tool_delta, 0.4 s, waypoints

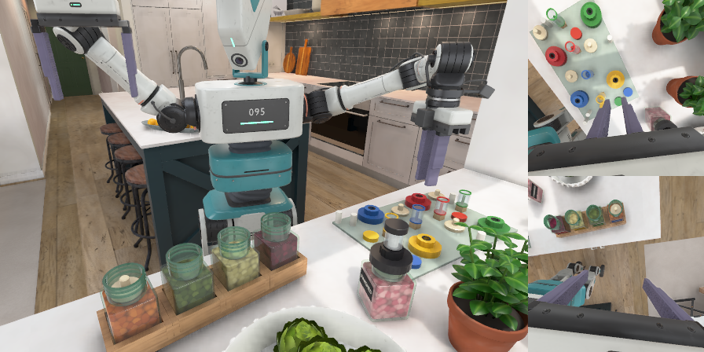R -334 91 647, 0 100 0, -97 0 -26, 128. L 375 289 673, 0 100 0, 15 0 -99, 25. Base. Camera 500, 0 39 92, 100 0 0

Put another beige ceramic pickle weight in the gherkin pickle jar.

R500499500500500500500 L560378574500499503510 B500500500
